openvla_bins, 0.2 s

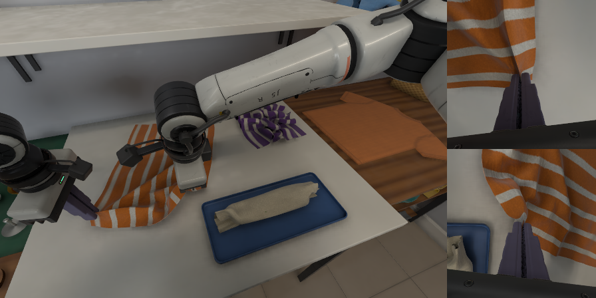R -85 75 471, -11 47 87, -28 -86 43, 2. L -318 153 452, -3 64 77, 12 77 -63, 2. Base. Head -10 45. Camera 1257, 0 -71 -71

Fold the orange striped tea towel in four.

130 123 120 126 127 134 0 124 119 115 141 122 127 0 128 128 128 128 128
